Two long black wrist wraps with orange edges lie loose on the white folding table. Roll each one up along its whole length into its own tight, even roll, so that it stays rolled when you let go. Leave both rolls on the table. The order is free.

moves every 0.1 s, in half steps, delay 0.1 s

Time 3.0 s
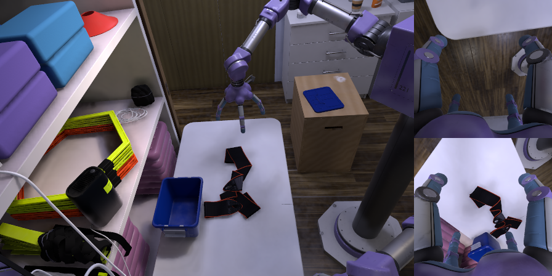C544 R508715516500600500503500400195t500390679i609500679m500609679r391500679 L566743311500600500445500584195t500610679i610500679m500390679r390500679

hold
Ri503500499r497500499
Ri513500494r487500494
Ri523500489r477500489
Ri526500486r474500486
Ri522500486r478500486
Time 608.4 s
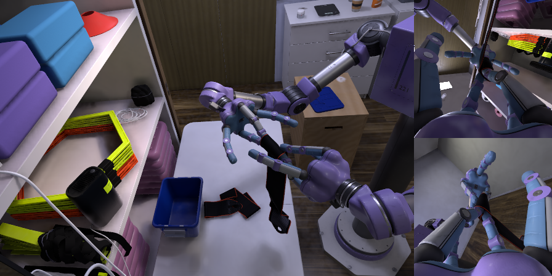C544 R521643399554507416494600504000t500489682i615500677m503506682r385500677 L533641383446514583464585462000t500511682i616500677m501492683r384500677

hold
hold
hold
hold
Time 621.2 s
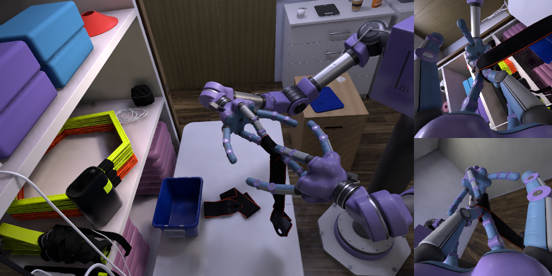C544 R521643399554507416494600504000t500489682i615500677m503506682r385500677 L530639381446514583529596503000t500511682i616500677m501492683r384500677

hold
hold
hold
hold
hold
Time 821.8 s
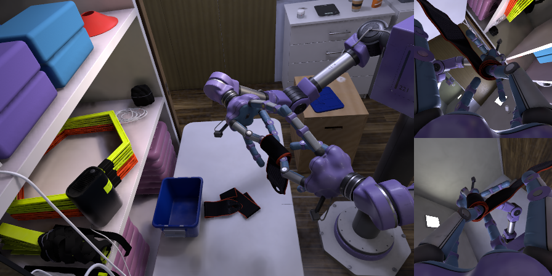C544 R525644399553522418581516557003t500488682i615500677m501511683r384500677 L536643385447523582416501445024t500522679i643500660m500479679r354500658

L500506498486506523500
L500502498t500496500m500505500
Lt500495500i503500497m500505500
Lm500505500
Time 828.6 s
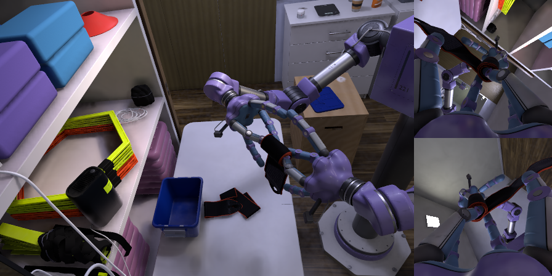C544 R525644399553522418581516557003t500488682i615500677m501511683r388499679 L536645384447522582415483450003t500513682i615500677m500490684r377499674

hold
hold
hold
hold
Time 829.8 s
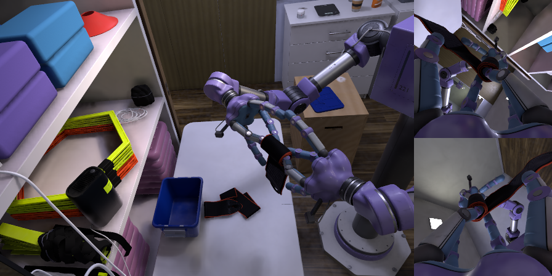C544 R526644399553522418583505556003t500488682i615500677m501511683r388499679 L536644384447522582416494447003t500513682i615500677m500490684r377499673

R502484496547520430500 L494488502545480428500r507501503
R498482494548520418500 L492486501556480421500
R493484492547518406500m499481490 L492488497568480418500
R487490491547518404500 L489488493570482418500m499519490r504500502
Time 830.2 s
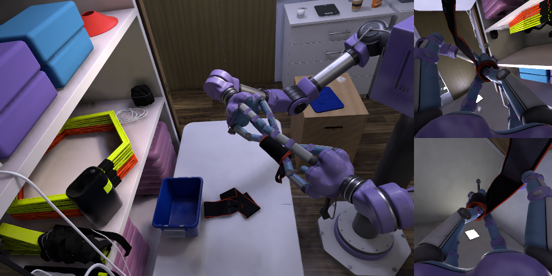C544 R526641399553520418579454540003t500489682i615500677m501511683r386499678 L535642384446520582431545444003t500512681i615500677m501490684r381500675

R485492491551518410500 L487490493564484419500
R487494491553516414500 L485492493558484417500
R485496489554514416500 L485494491554486416500
R483500489554514418500 L485498489554486418500
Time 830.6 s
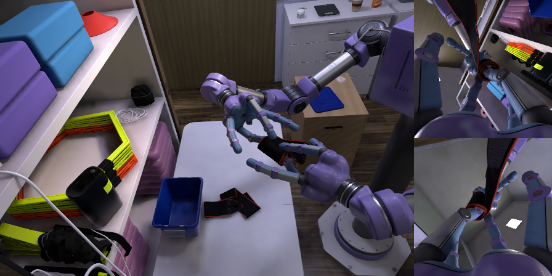C544 R523639397554514417524403500003t500489682i615500677m502511683r385500677 L532640382446514583490597477002t500512681i615500677m501490684r385500677

R483502491554514418500 L485502489556484417500
R485506491556514417500 L485504491554484418500
R487506491558516421500 L487506493550484418500
R489508491560516427500 L489508493544484416500
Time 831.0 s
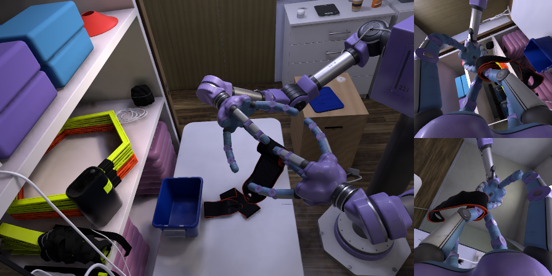C544 R520639395554514417471411466003t500489682i615500677m503511683r385500677 L529640380446514583542590512002t500512681i615500677m502490683r385500677

R492510495559516429500 L492510495542484416500
R492512497558518427500 L492512495544482416500
R494516496558520423500 L494516494548478418500
R496518498556522421500 L498516496550478418500
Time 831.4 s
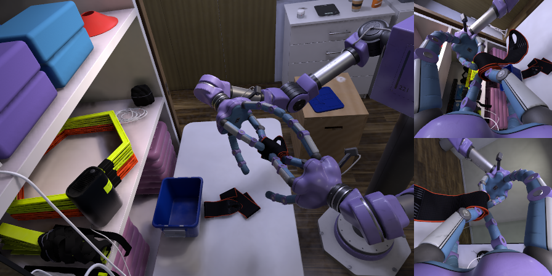C544 R518642394553521418428460443003t500489682i615500677m503511683r385500677 L527642379447521582581541542002t500512681i616500677m502490683r385500677

R500518500556522419500 L500518500554478418500
R502518502554522418500 L502520502556478417500
R506518504552522416500 L506520504556478417500
R509520507549520412500 L510518503562480419500
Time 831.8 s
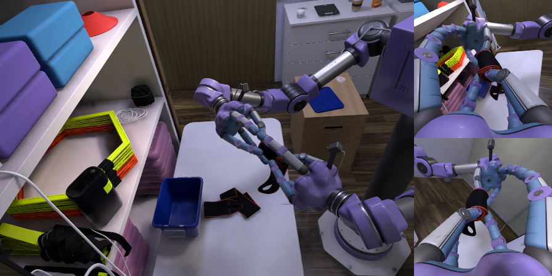C544 R517646394553521418419540457003t500489682i616500677m503511683r385500677 L527647378446521582572461557002t500512681i616500677m503490684r385500677

R511518509547518408500 L512516505568482420500
R513514509545516410500 L513514507564482421500
R513510509548514416500 L513508509556484423500
R513504511546512426500 L513502509549488430500
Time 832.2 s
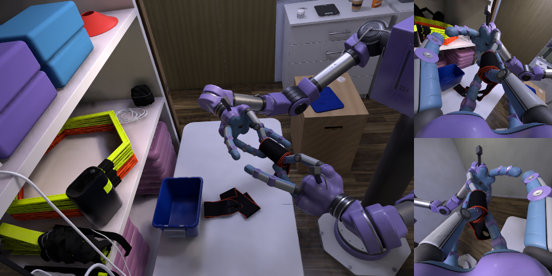C544 R520649396554514417460591489002t500489682i616500677m503511683r385500677 L530650380445515582525409533002t500512681i616500677m503490684r385500677

R511502507539510441500 L510504505539492441500
R506500506527506460500 L506500504527494460500
R504500502513502481500 L504500502513496481500
hold
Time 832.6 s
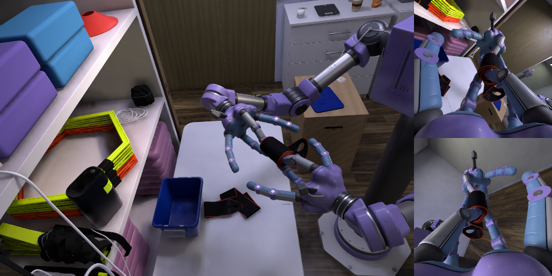C544 R522649397554514417498599515002t500489682i616500677m504511684r385500677 L532650381446514583488401509002t500512681i616500677m503490684r385500677

R500500500500500500500 L500500500t500488494m497517492
Lt500491495i502500499m497513494r497500499
L500500500500500500500i507500497m497512494r492500496
L500500500t500491495i510500495r490500495
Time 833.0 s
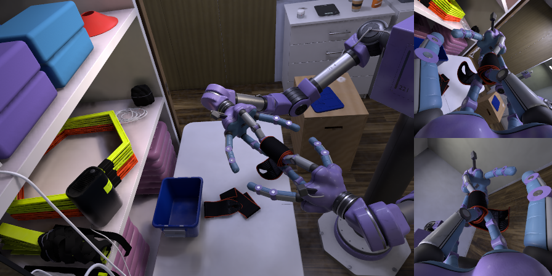C544 R522649397554514417499599515002t500489682i616500677m504511684r385500677 L532650381446514583487401509002t500513682i617500677m503491683r383500677

Li510500495r490500495
R500500500500500498500 Li507500496r492500496
Li505500497r495500497
Lt500489495
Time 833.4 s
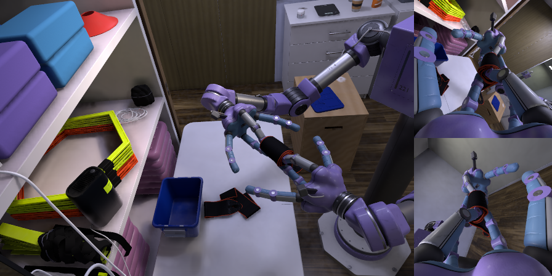C544 R522649397554513417499599515002t500489682i616500677m504511684r385500677 L532650381445514583487401508002t500514682i627500672m503492683r373500671

Li502500498r498500499
Li502500499
Lr499500499
hold
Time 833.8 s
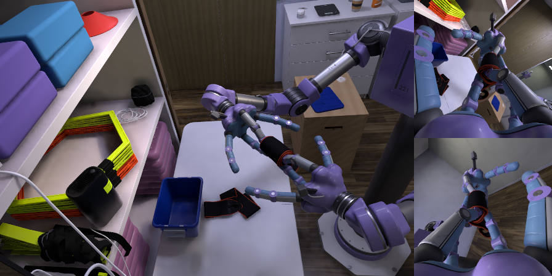C544 R522649397554513417499599515002t500489682i616500677m504511684r385500677 L532650381445514583487401508002t500514682i630500669m503492683r369500669

Lm497511495
hold
hold
hold
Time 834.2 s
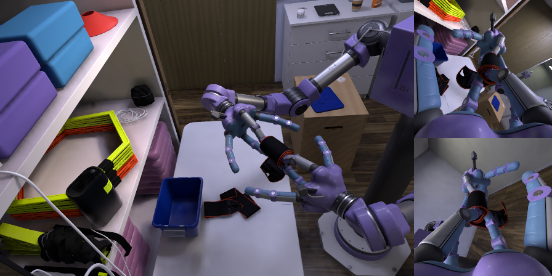C544 R522649397554513417499599515002t500489682i616500677m504511684r385500677 L532650381445514583487401508002t500514682i631500669m503491683r369500669

hold
hold
hold
hold
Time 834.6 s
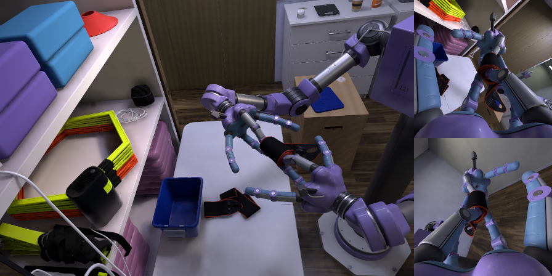C544 R522649397554513417499599515002t500489682i616500677m504511684r385500677 L532650381445514583487401508002t500513682i631500669m503491683r369500669

hold
hold
hold
hold
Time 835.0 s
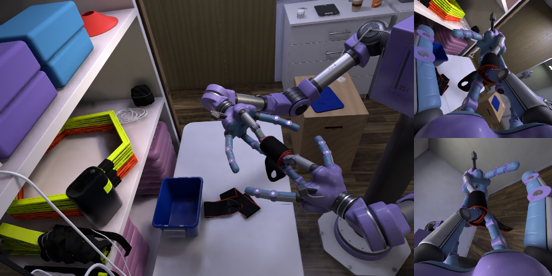C544 R522649397554513417499599515002t500489682i616500677m504511683r385500677 L532650381445514583487401508002t500513682i631500669m503491683r369500669

hold
hold
hold
hold
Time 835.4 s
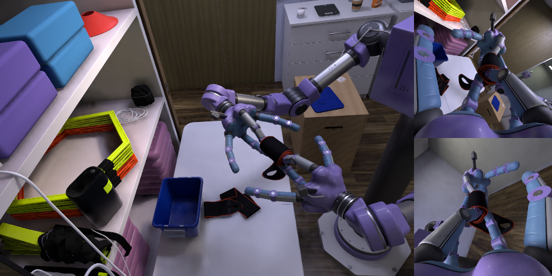C544 R522649397554513417499599515002t500489682i616500677m504511683r385500677 L532650381445514583487401508002t500513682i631500669m503491683r369500669

hold
hold
hold
hold
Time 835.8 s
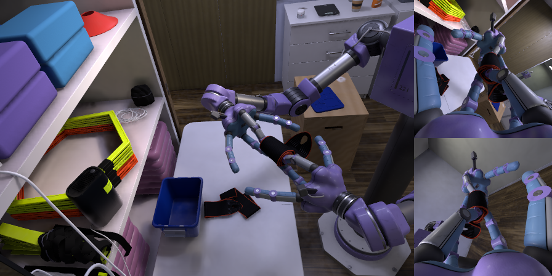C544 R522649397554513417499599515002t500489682i616500677m504511683r385500677 L532650381445514583487401508002t500513682i631500669m503491683r369500669

hold
hold
hold
hold
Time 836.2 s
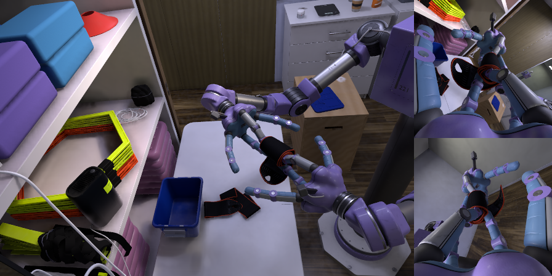C544 R522649397554513417499599515002t500489682i616500677m504511683r385500677 L532650381445514583487401508002t500513682i631500669m503491683r369500669

hold
hold
hold
hold
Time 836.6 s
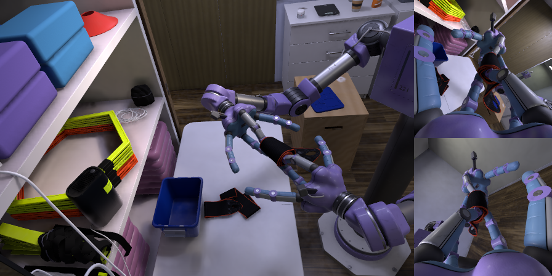C544 R522649397554513417499599515002t500489682i616500677m504511683r385500677 L532650381445514583487401508002t500513682i631500669m503491683r369500669

hold
hold
hold
hold
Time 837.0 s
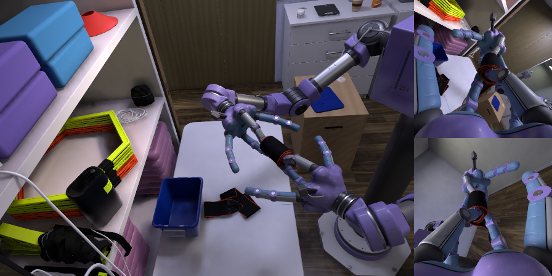C544 R522649397554513417499599515002t500489682i616500677m504511683r385500677 L532650381445514583487401508002t500513682i631500669m503491683r369500669

hold
hold
hold
hold
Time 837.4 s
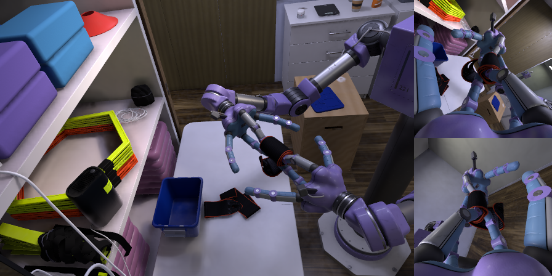C544 R522649397554513417499599515002t500489682i616500677m504511683r385500677 L532650381445514583487401508002t500513682i631500669m503491683r369500669

hold
hold
hold
hold
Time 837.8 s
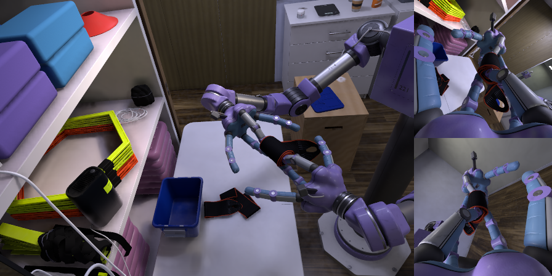C544 R522649397554513417499599515002t500489682i616500677m504511683r385500677 L532650381445514583487401508002t500513682i631500669m503491683r369500669

hold
hold
hold
hold
